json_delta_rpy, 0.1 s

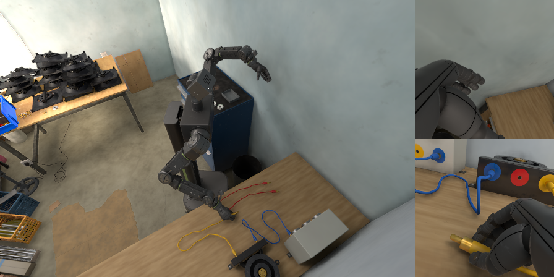R 268 -432 14, 56 14 -81, 46 -87 17, 10, tips 13 26 104, 21 49 106, 4 49 105, -8 33 50, -18 33 45. L 441 228 560, 20 -82 -54, -83 -43 35, 81, tips 13 10 103, 18 -89 104, 3 -89 105, -11 -90 102, -24 -88 86. Base. Camera 250 -856 1296, -12 63 -77, 99 9 -8

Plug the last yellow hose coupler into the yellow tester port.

{"right": {"position": {"x": 1.4, "y": 0.1, "z": 2.8}, "rotation": {"roll": 1.2, "pitch": -2.8, "yaw": 0.2}, "grip": 0.00}}
